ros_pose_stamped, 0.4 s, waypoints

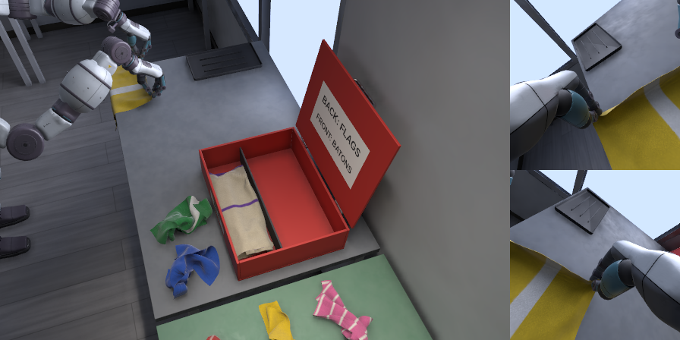R 889 -130 55, -14 0 -99, 99 0 -14, 0, tips 19 57 149, 28 68 154, 6 66 153. L 888 120 56, -15 1 -99, -99 0 15, 0, tips 16 -54 151, 31 -60 154, 4 -64 156. Base. Camera 844 -1557 1254, 20 59 -78, 95 -32 0
right_pose: {position: {x: 0.8891, y: -0.1305, z: 0.0555}, orientation: {x: -0.704, y: -0.707, z: 0.048, w: 0.048}}
right_gripper: {position: 0.0000}
right_thumb: {thumb_x: 0.0190, thumb_y: 0.0566, thumb_z: 0.1493}
right_index: {index_x: 0.0281, index_y: 0.0678, index_z: 0.1544}
right_middle: {middle_x: 0.0059, middle_y: 0.0664, middle_z: 0.1532}
left_pose: {position: {x: 0.8881, y: 0.1196, z: 0.0556}, orientation: {x: 0.706, y: -0.705, z: -0.056, w: 0.050}}
left_gripper: {position: 0.0000}
left_thumb: {thumb_x: 0.0160, thumb_y: -0.0543, thumb_z: 0.1510}
left_index: {index_x: 0.0305, index_y: -0.0605, index_z: 0.1543}
left_middle: {middle_x: 0.0045, middle_y: -0.0642, middle_z: 0.1557}
base: {forward: 0.0000, left: 0.0000, turn_left: 0.000}

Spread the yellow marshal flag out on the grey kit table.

right_pose: {position: {x: 0.9318, y: -0.1292, z: 0.0405}, orientation: {x: -0.703, y: -0.706, z: 0.066, w: 0.065}}
right_thumb: {thumb_x: 0.0250, thumb_y: 0.0745, thumb_z: 0.1416}
right_index: {index_x: 0.0287, index_y: 0.0487, index_z: 0.1458}
right_middle: {middle_x: 0.0060, middle_y: 0.0604, middle_z: 0.1504}
left_pose: {position: {x: 0.9308, y: 0.1208, z: 0.0406}, orientation: {x: 0.704, y: -0.704, z: -0.069, w: 0.067}}
left_thumb: {thumb_x: 0.0248, thumb_y: -0.0796, thumb_z: 0.1399}
left_index: {index_x: 0.0279, index_y: -0.0403, index_z: 0.1451}
left_middle: {middle_x: 0.0065, middle_y: -0.0517, middle_z: 0.1488}
base: {forward: 0.0007, left: 0.0001, turn_left: 0.000}
